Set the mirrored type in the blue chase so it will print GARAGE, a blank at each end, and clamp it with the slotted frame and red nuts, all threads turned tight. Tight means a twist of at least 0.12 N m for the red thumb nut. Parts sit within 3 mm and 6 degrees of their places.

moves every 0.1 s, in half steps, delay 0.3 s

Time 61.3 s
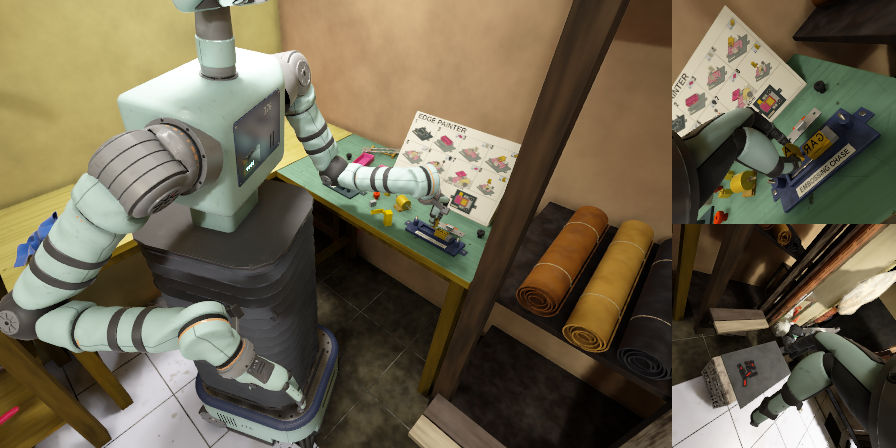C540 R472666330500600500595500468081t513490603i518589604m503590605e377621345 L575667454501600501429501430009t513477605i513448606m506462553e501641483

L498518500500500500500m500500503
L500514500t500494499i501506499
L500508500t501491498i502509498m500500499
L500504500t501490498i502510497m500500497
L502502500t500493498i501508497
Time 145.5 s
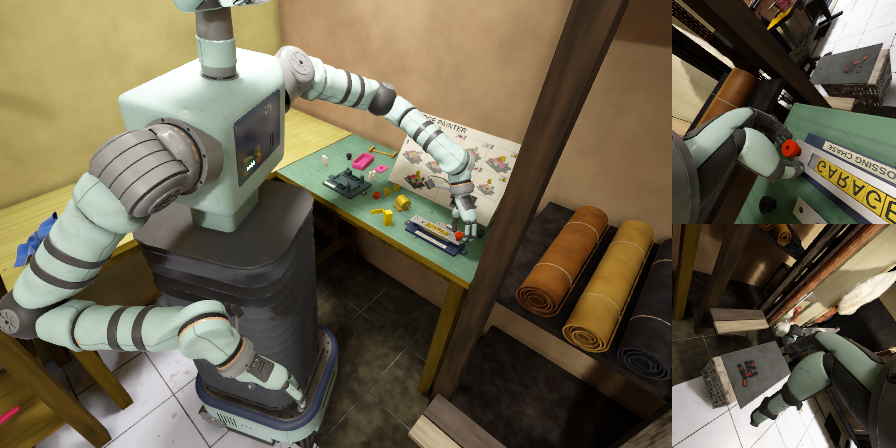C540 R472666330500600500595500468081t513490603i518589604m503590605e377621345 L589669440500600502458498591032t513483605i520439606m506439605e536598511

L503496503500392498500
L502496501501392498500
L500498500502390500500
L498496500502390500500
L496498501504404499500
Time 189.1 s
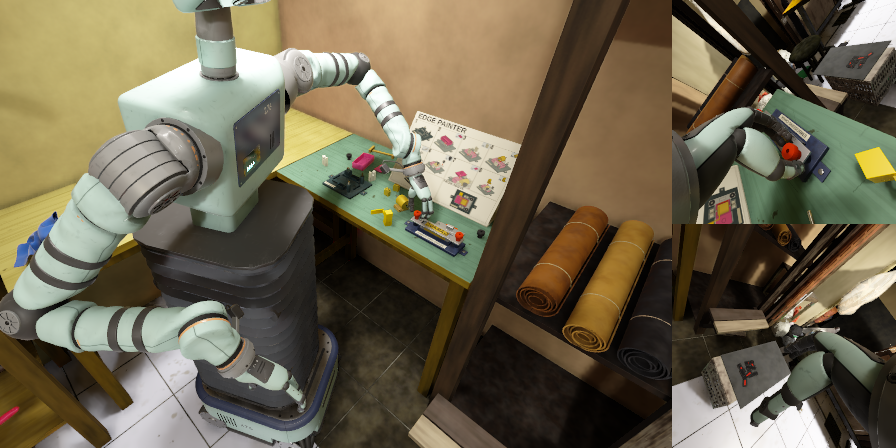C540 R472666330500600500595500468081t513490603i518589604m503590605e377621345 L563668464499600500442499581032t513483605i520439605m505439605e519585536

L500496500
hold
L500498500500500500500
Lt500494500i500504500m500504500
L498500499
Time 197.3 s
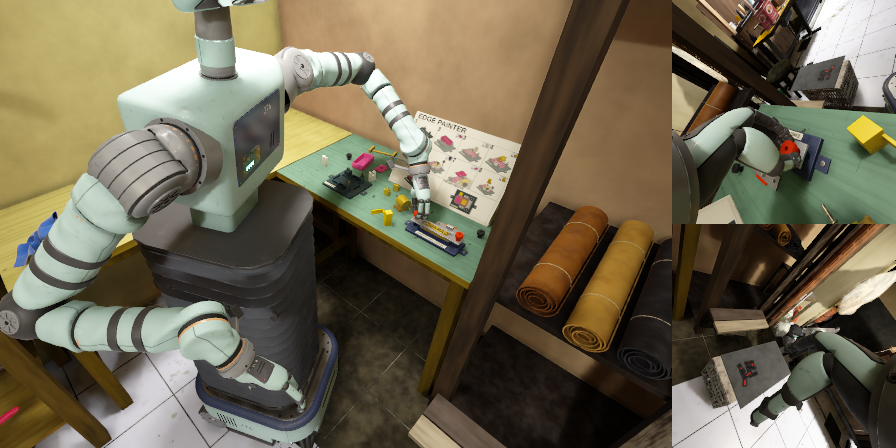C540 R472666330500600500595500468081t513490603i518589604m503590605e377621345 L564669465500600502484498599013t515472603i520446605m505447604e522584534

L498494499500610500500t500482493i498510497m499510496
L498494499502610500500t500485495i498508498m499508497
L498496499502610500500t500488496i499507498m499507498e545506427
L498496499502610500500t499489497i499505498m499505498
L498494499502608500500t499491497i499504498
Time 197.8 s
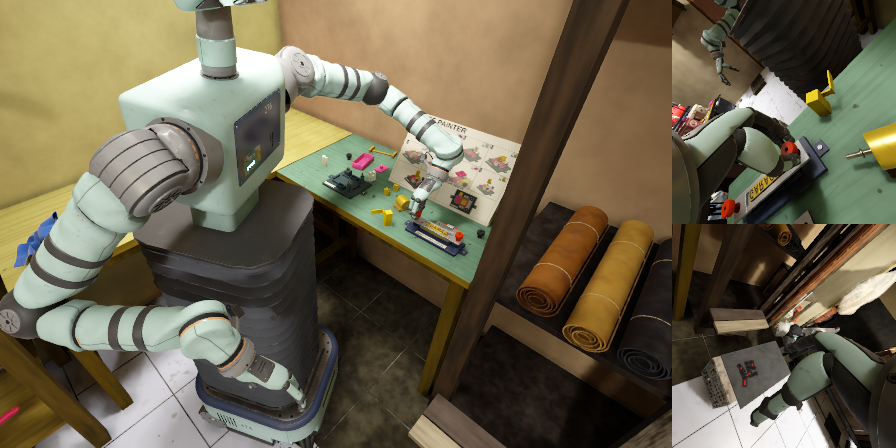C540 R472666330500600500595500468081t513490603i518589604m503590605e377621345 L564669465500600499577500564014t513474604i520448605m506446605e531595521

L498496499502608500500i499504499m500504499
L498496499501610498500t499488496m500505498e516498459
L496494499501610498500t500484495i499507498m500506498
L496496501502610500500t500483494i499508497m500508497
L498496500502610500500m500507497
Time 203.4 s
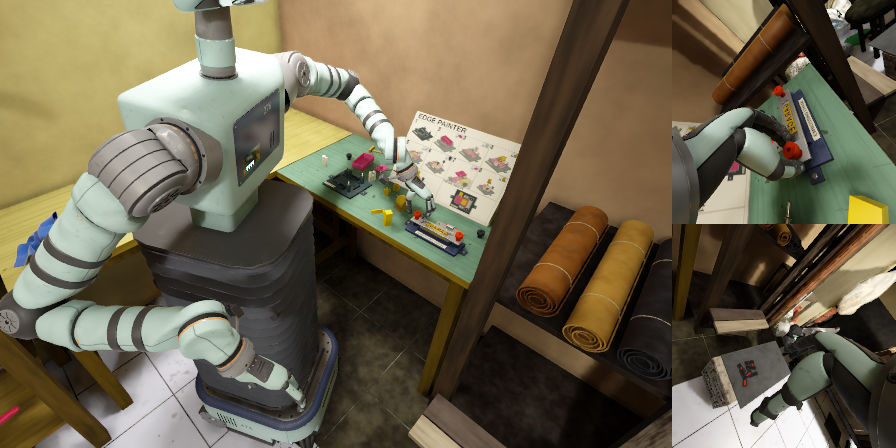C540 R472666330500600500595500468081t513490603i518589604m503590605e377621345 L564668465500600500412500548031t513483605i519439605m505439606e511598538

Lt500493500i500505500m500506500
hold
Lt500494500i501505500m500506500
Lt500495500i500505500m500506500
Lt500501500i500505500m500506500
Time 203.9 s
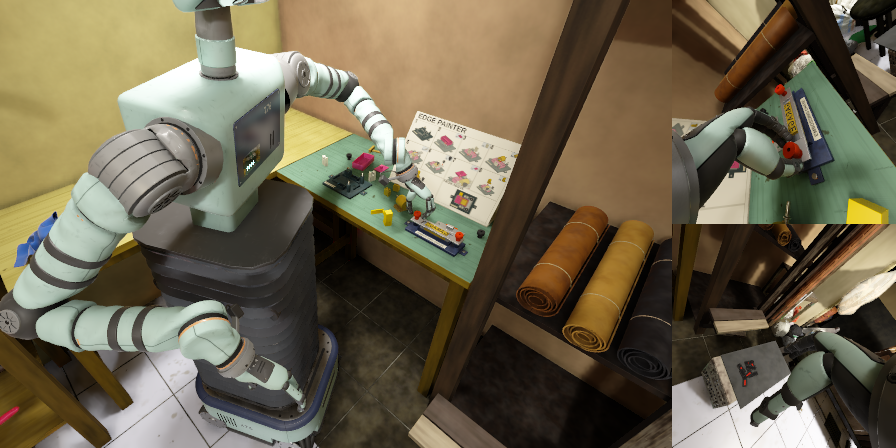C540 R472666330500600500595500468081t513490603i518589604m503590605e377621345 L564668465500600500412500547025t513479605i520442605m505442606e511599537

Li500505500m500501500
Lt500492498i500503499m500504498
Lt501481494i499506497m500507496
Lt502476491i498509496m499510495
Lt502479493
L498496499500522500500t503480493
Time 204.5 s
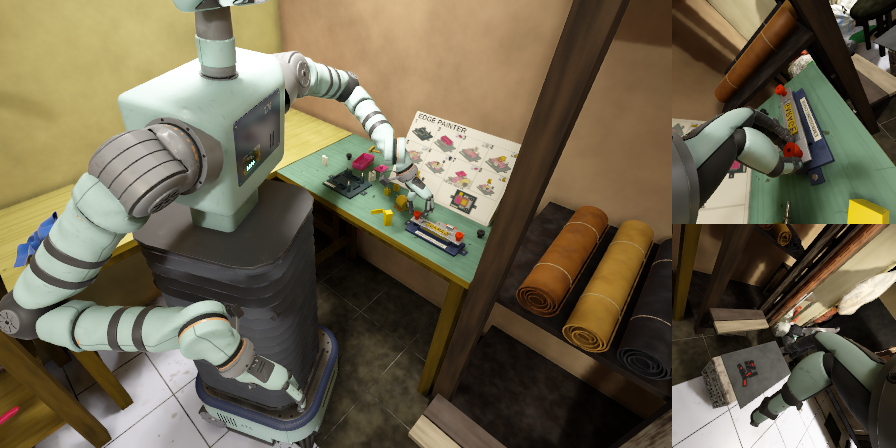C540 R472666330500600500595500468081t513490603i518589604m503590605e377621345 L564668465500600500412500547018t513477605i520447606m505447606e511599537

L498496499500552500500m500509496
L498496499500564500500t503480493i499510497
L498496499500562502500
L496496499500560502500
L498496500500558500500t501482493i498509497
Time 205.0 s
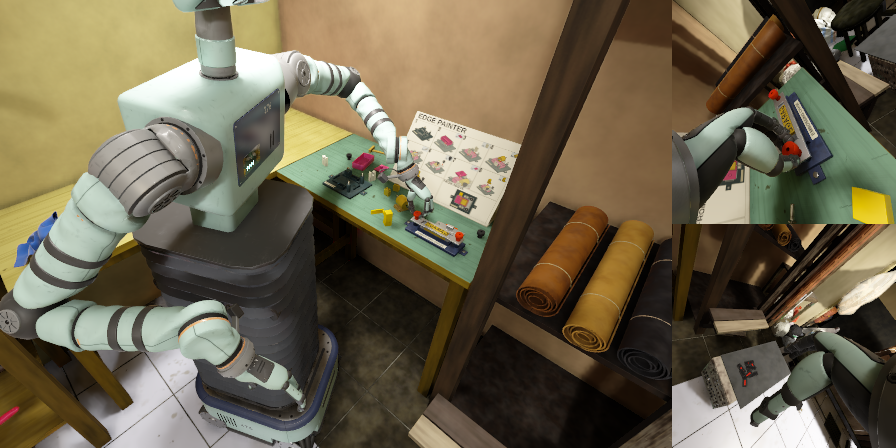C540 R472666330500600500595500468081t513490603i518589604m503590605e377621345 L564668465500600500426500568014t513474604i520447605m504448605e515590538

L498496500500560498500t500484495i498508498m500508497
L498496499500566500500t499485495m500507497e504526491
L496496499500570500500
L496496499498582500500t497485495i499509497
L496496499500598500500t497483494i499511497m500508497
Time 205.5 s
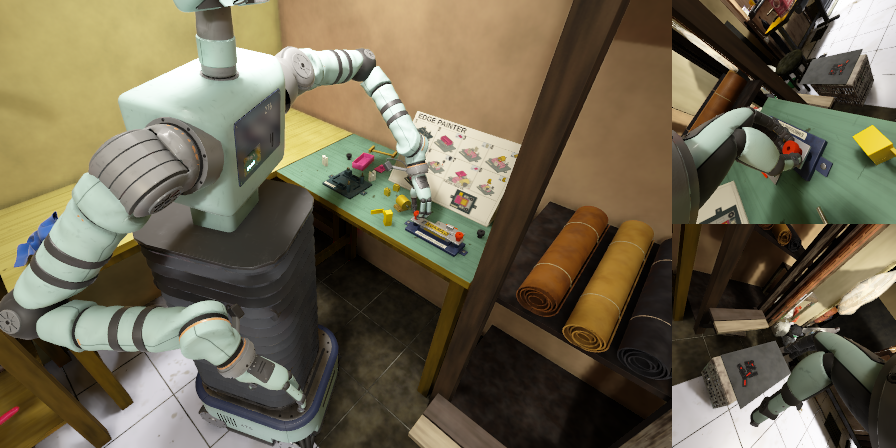C540 R472666330500600500595500468081t513490603i518589604m503590605e377621345 L564668465500600501475499597014t516474604i520446605m505448605e522584534

L496496499500608500500t496484495i499510497m501507497
L496496499500610500500t496482493i499511496m501508496
L494496500502610500500t495480492i499512495e550512428
L494496501502608500500t493479491i499513495
L495496503502596500500t490478491m500506498
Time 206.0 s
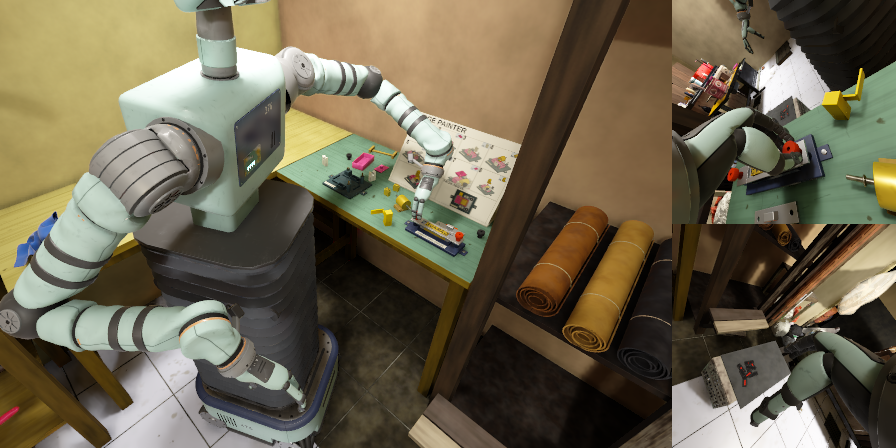C540 R473666330500600500595500468081t513490603i518589604m503590605e377621345 L564668465500600500550500586013t517473604i519446606m504449605e528593525

L495494505502580500500t488479491i499512496
L497496505502550500500
L497496505502520500500t486479491
L497496505
hold
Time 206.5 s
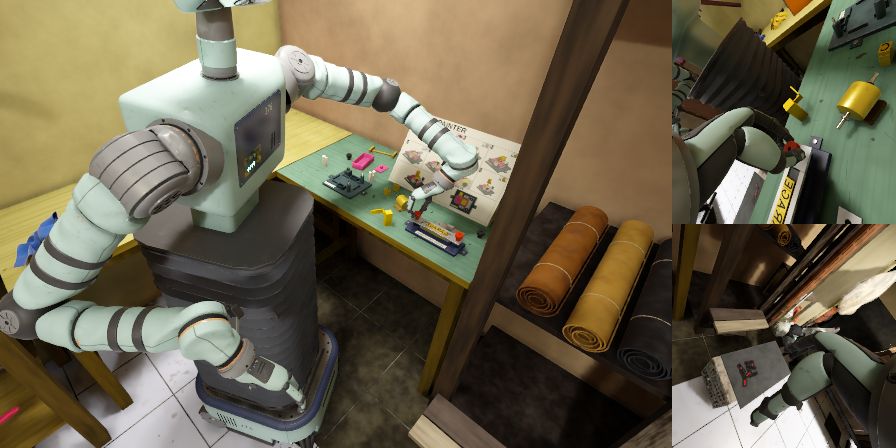C540 R472666330500600500595500468081t513490603i518589604m503590605e377621345 L564668464500600499600501507011t522472604i520447605m504452604e539596507

Lt490483493i499510497m501504498
Lt494493498i499504499m501502499
Lt500501500i500499500m500499500
hold
Lt498502500i500499500m500497500
Lt497502500i500498500m500496500
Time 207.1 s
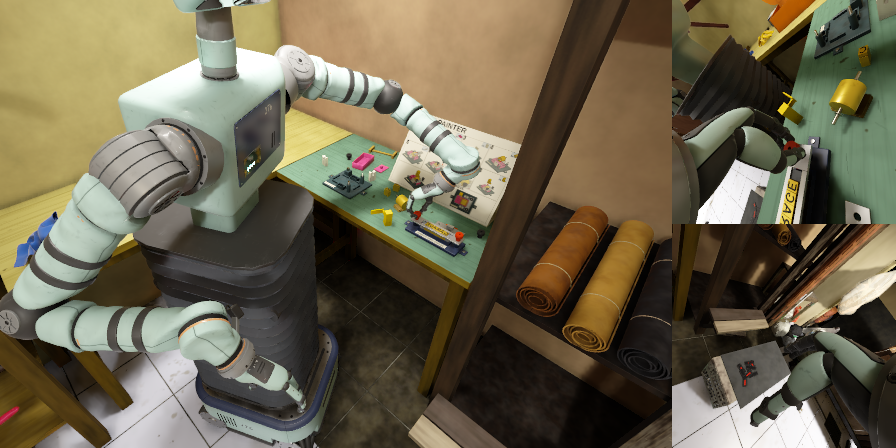C540 R472666330500600500595500468081t513490603i518589604m503590605e377621345 L564668464499600499600501503012t525473604i520445605m504452604e539596507

Lt497505500i500496500m500493500
Lt493511501i500491500m501484501
Lt491510501i500493500m501483501
Lt492506501i500497500m502490501
Lt495502500m501498500
Lm501502500
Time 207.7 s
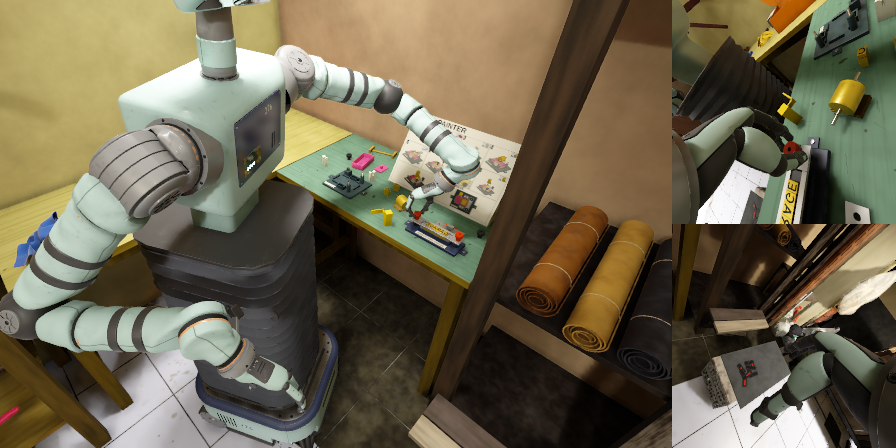C540 R472666330500600500595500468081t513490603i518589604m503590605e377621345 L564668465500600499600500502028t520480604i520439605m504441605e539595507

L498498500502498500500
L498496500502464500500t499500500
L498496500500420498500
L498498500498398499500e467492564
L499498502498396500500
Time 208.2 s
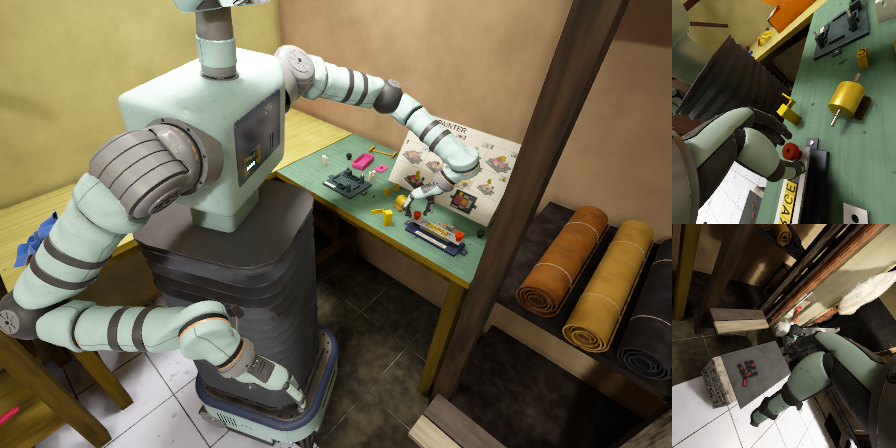C540 R472666330500600500595500468081t513490603i518589604m503590605e377621345 L564668465500600500600500503034t514484604i520438605m505437605e539595507

L500496502500428500500
hold
hold
hold
Lt500499500i500501500m500501500
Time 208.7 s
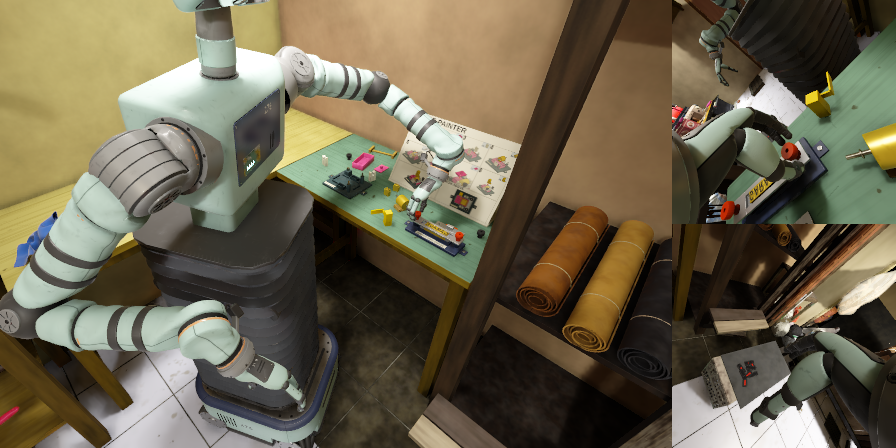C540 R472666330500600500595500468081t513490603i518589604m503590605e377621345 L564668465500600501568500573034t513484604i520438605m506437605e531593521

Lt500495500i500505500m500505500
hold
Lt500495500i500505500m500505500
L498496500500498500500t500496500i500505500m500505500
Lt500496500i500505500m500505500
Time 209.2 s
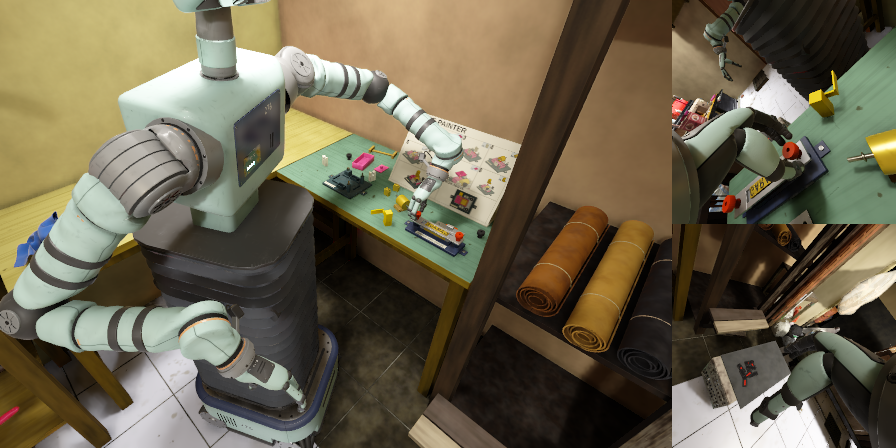C540 R472666330500600500595500468081t513490603i518589604m503590605e377621345 L564668465500600500567500575032t513483604i520439605m506438605e531593521

Lt500496500i500505500m500505500
Lt500496500i499505500m500505500
Lt500499500i499501500m500501500
Lt500490497i499505498m499505498
Lt501481494i498509497m499508496
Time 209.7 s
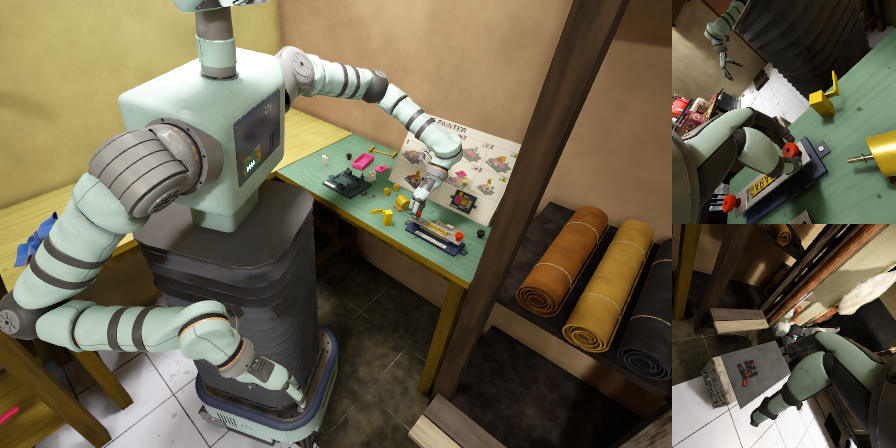C540 R472666330500600500595500468081t513490603i518589604m503590605e377621345 L564668465500600500566500575018t513476605i521447606m506446606e531593521

Lt502478492i498511496m499511495
L500498498500502500500
L500496498500514500500t501479492i498512496m500512495
L500496498500530498500
L500498498500542500500
L498496499500548500500
L498496499500550500500
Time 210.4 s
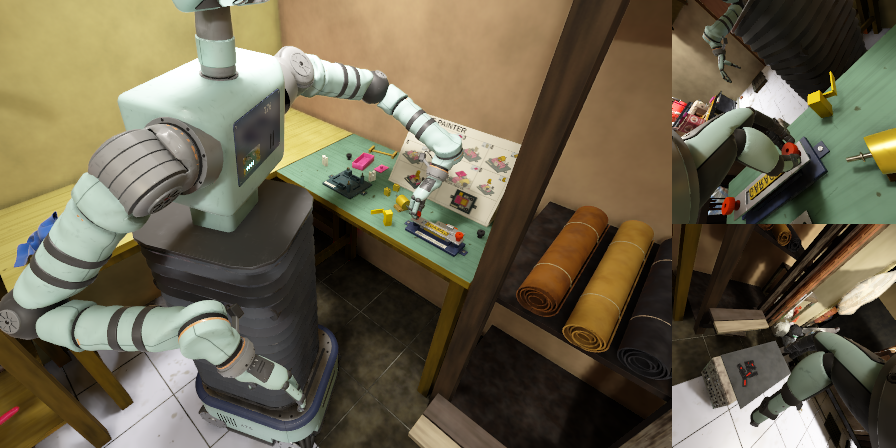C540 R472666330500600500595500468081t513490603i518589604m503590605e377621345 L564668465500600500572500570014t514474604i520448605m505447605e532594519

L498498500500550500500t496479492m500509496
L499498502500550500500
L499496502502550500500t494479492
L497496503502552500500
L497498505500552500500t491479492i499513495m500507497
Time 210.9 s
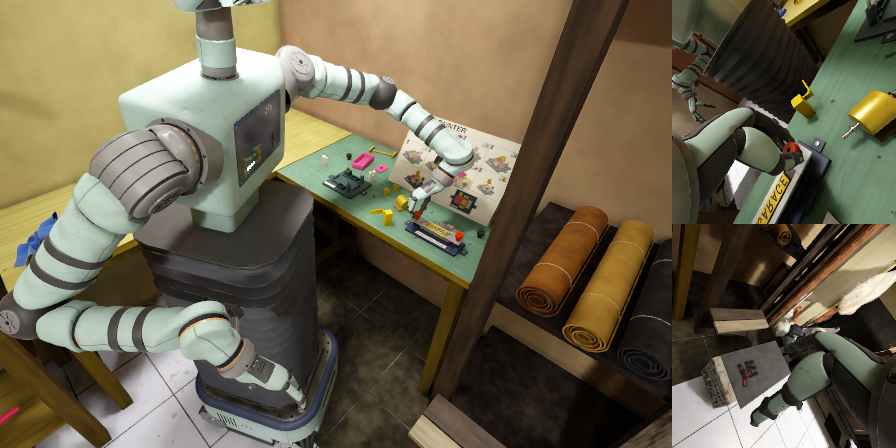C540 R472666330500600500595500468081t513490603i518589604m503590605e377621345 L564668464500600499594500535013t518474604i519448605m505449604e536595512

L499496504500548500500
L499496502500542500500t488480492
L498498500500528500500
hold
Lt486481491i499511496
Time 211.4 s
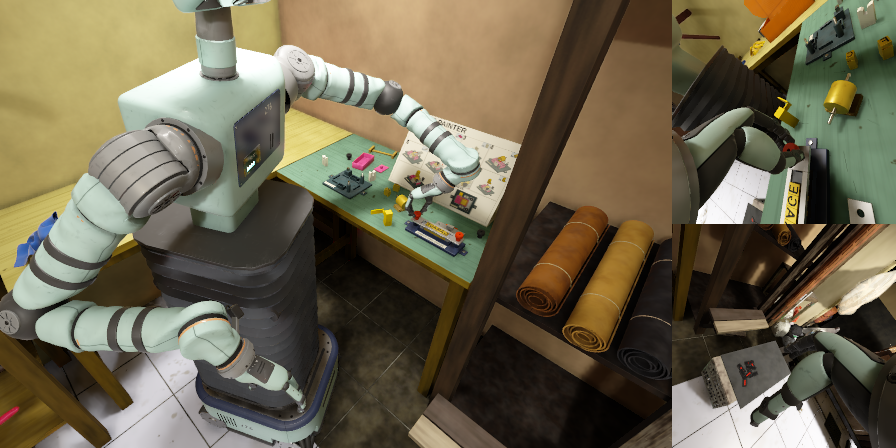C540 R472666330500600500595500468081t513490603i518589604m503590605e377621345 L564668465500600500599500489011t520472604i520448605m505449605e540596505

hold
Lt491483493i499509497m500507497
Lt494493498i499503499m500503499
Lt500501500i499499500m501500500
Lt500502500i499498500m501499500
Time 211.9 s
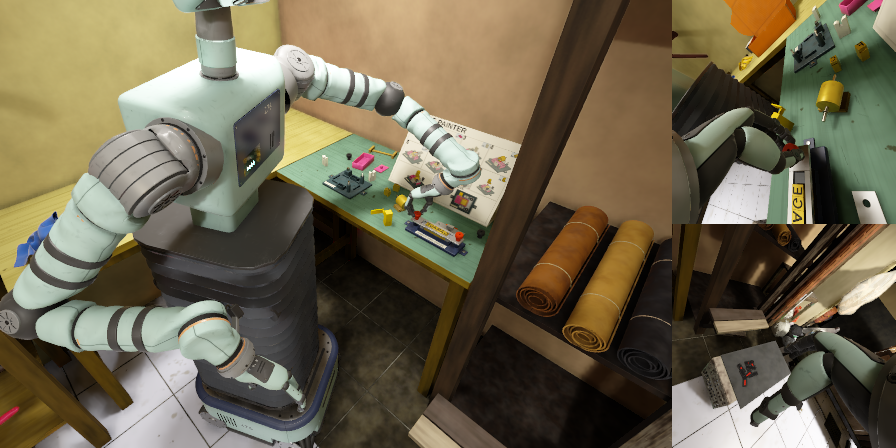C540 R472666330500600500595500468081t513490603i518589604m503590605e377621345 L564668465500600500597500477010t521472604i521449605m504449605e540596504

Lt499502500i499498500m500498500
Lt498503500i500498500m500497500
Lt497505501i500496500m500494500
Lt493511501i500492500m501488500
Lt492510500m501489500
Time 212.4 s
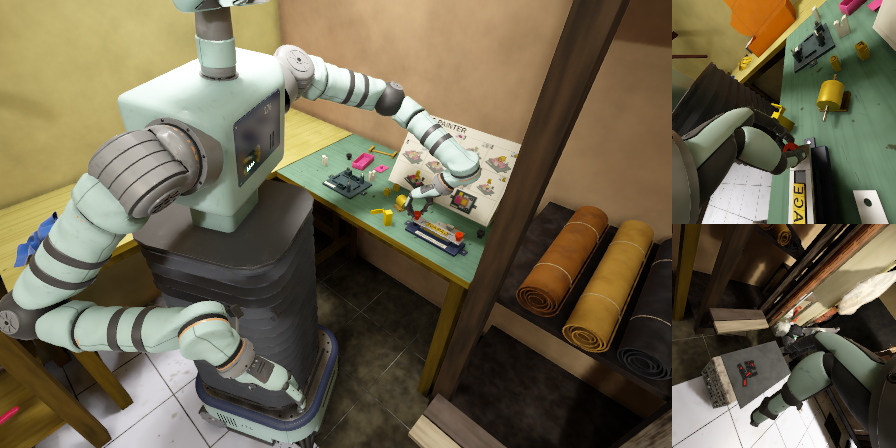C540 R472666330500600500595500468081t513490603i518589604m503590605e377621345 L564668465500600500597500477014t523474604i520446605m504448604e540596504

Lt493506500i500495500m501494500
Lm501499501
hold
L498496500500498500500
L498496500500464500500e497492513
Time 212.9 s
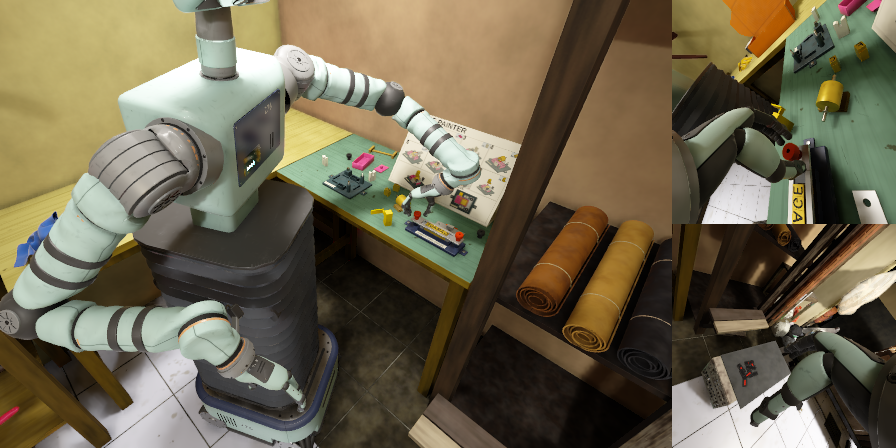C540 R472666330500600500595500468081t513490603i518589604m503590605e377621345 L564668465500600500597500477035t514484604i520438605m505437605e540596504

L498498500500420498500
L498498500500398498500
L499496502500396500500
L500496502498430500500
L500498500498472500500
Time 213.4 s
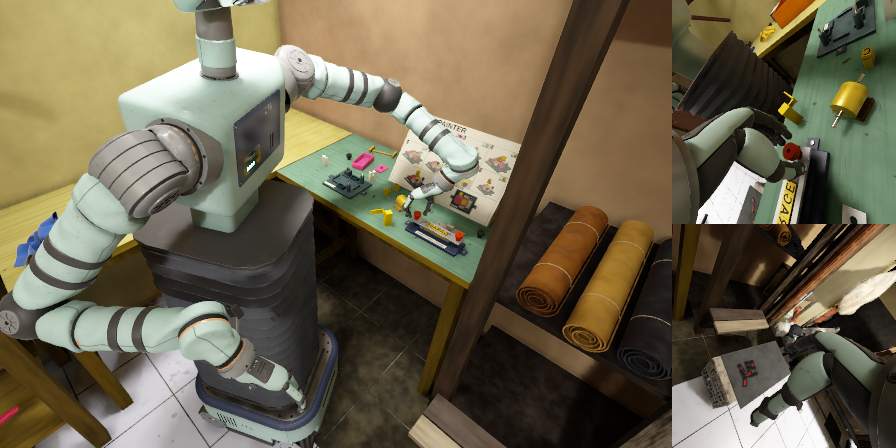C540 R472666330500600500595500468081t513490603i518589604m503590605e377621345 L564668465501600500596499526035t513484604i520438605m506437606e537595511

hold
hold
Lt499498500i500501500m500502500
Lt499495500i500505500m500506500
hold
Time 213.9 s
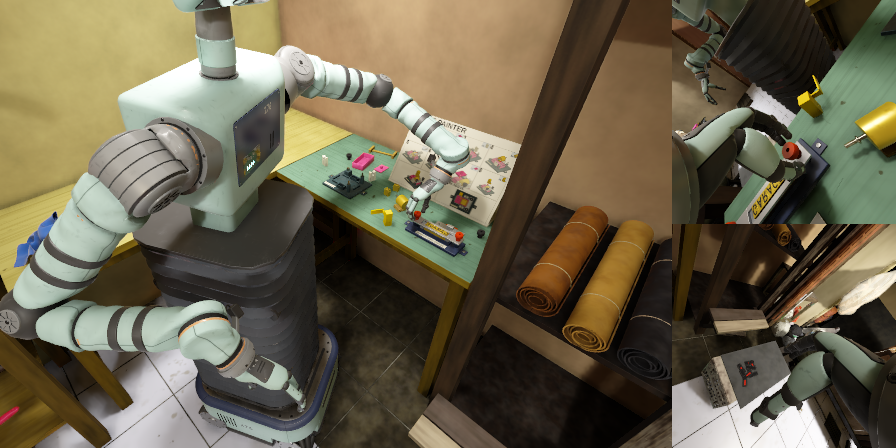C540 R472666330500600500595500468081t513490603i518589604m503590605e377621345 L564668465500600500583500555035t513484604i520438605m506437606e534595516

Lt500495500i500505500m500506500
Lt500496500i500505500m500506500
Lt500496500i500505500m500506500
Lt500496500i500505500m500506499
L498496500t500496500i500505500m500501499
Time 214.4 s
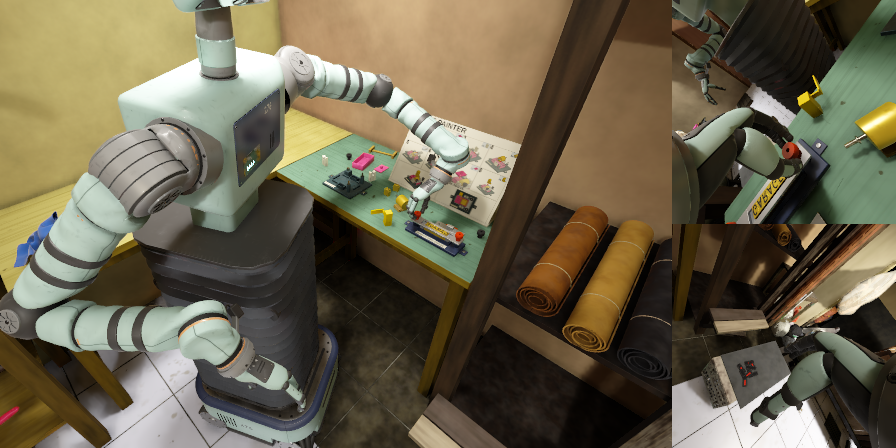C540 R472666330500600500595500468081t513490603i518589604m503590605e377621345 L564668465500600500583500555022t513479604i520444605m506445606e534595516

Lt500499500i500501500m499503499
Lt501490497i499504498m499507497
Lt502484495i498507497m499510496
hold
L498496500500502500500i499508498m500510496
L498496500500514500500
L498496500500530500500
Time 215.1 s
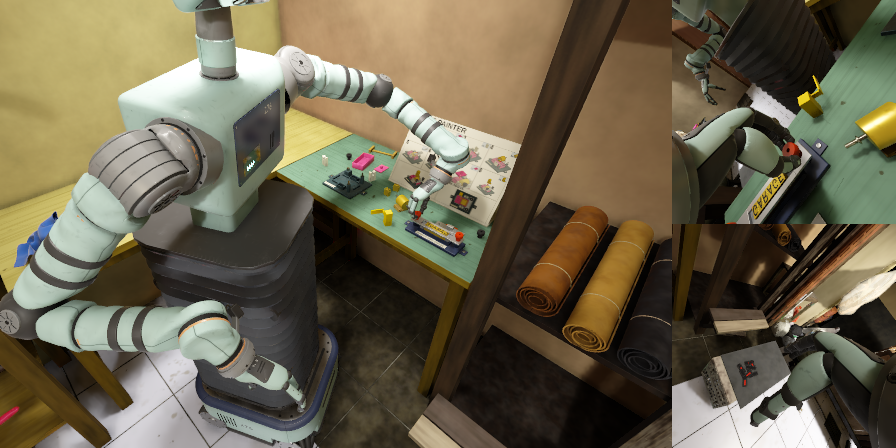C540 R472666330500600500595500468081t513490603i518589604m503590605e377621345 L564668465500600500583500555015t513475604i520448605m505448606e534595516

L498496500500542500500t501485495
L498496500500548500500
L499498502500550500500t499483494i498509497m499509496
L499498502500550498500t497481493i498510496m499510496
L499496504501550498500t496479492i498512496
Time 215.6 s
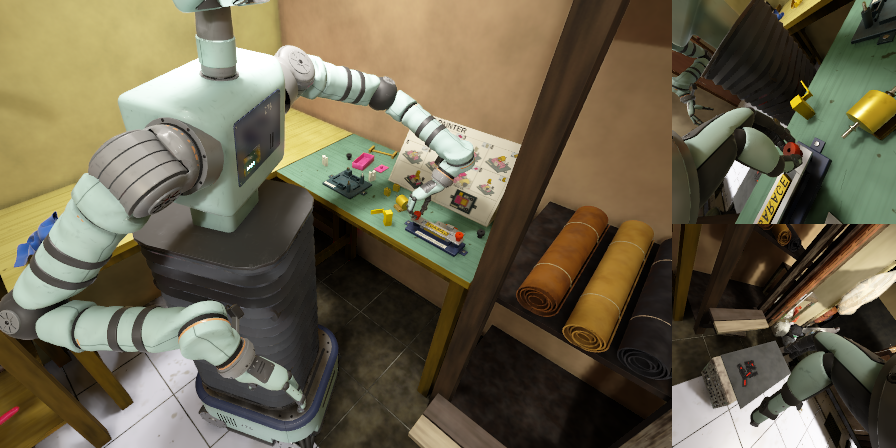C540 R472666330500600500595500468081t513490603i518589604m503590605e377621345 L564668464500600500594500533014t515475604i520448605m506449605e536595512

L499496502502550500500t495479492
L499496502500550500500t493479492
L499498502500550500500t492480492
L499496502500548500500
L499496504502544500500t489480492e507494486
